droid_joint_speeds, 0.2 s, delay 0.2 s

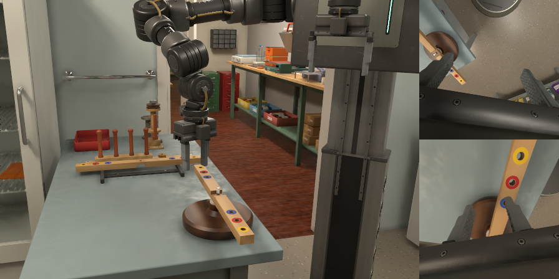R joints 80 50 -110 115 -67 -17 85, 411 -332 947, 0 0 -100, -93 37 0, 50. L joints 128 -3 -102 128 -56 21 -137, 317 -1 1215, 0 0 -100, 0 100 0, 110. Torso joints 895. Base. Camera 1265 197 1300, -84 -48 -27, -50 87 1

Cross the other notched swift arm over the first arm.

[-0.11, 0.70, -0.06, -0.02, 0.25, 0.01, -1.69, 0.55, 0.00, 0.00, -0.01, -0.01, 0.00, 0.00, -0.01, 0.00, 0.000, 0.000, 0.000, 0.00]
